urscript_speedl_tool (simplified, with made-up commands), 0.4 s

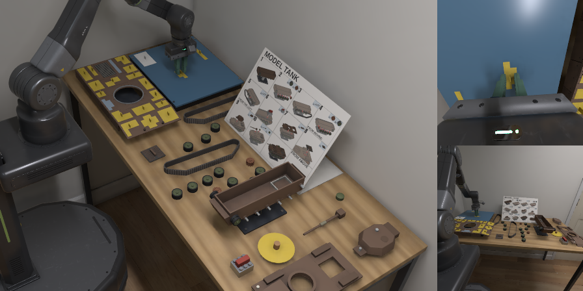R -76 1245 1762, 0 100 0, -83 0 -55, 17. Base. Camera 2102, 4 68 73, 100 -5 0

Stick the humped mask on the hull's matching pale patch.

speedl(in_tool([0.000, 0.000, 0.002, 0.00, -0.01, 0.00]), a=5)
rq_move(255)
set_base([0.000, 0.000, 0.000])
